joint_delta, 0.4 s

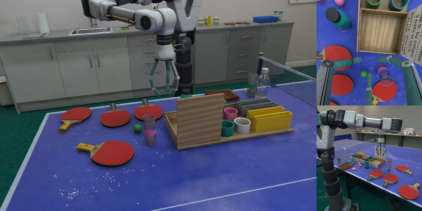R joints 58 78 -67 99 -98 82 -115, 440 -428 190, 1 0 -100, 71 -71 1, 47, tips 0 -30 200, 26 15 200, -26 15 200. Torso joints 454. Base. Camera 1212 -918 576, -78 45 -44, 52 85 -4

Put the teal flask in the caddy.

R479461491642453509679499t500500500i500500500m500500500 B500500500
